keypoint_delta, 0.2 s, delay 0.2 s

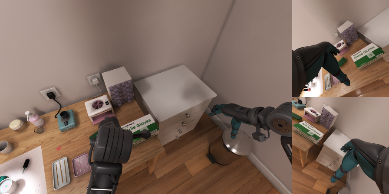R 316 513 268, 0 100 0, -46 0 89, 96, tips 15 -12 123, 21 106 124, 4 106 125, -13 107 122. L -106 489 205, 0 100 0, 46 0 -89, 96, tips 15 12 123, 21 -106 124, 4 -106 125, -13 -107 122. Base. Camera 793, 0 78 63, 100 0 0

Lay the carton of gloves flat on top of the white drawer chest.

B512500500
